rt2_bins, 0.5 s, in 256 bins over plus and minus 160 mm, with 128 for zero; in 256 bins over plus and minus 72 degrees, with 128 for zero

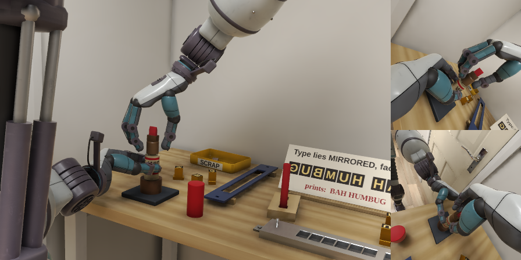R 517 176 132, 0 -1 -100, -55 83 -1, 40, tips 21 27 153, 34 88 154, 9 88 154. L 510 182 77, 83 -53 -17, -53 -85 1, 27, tips 21 -33 153, 29 -80 155, 6 -81 155. Base. Camera -330 -309 366, 90 40 -20, 41 -91 5

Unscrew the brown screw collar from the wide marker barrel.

0 128 129 128 129 128 25 168 128 128 128 128 128 128 128 128 128 128 128 128 128 128 128 230 128 128 128 128 128 128 128 128 128 128 128 128
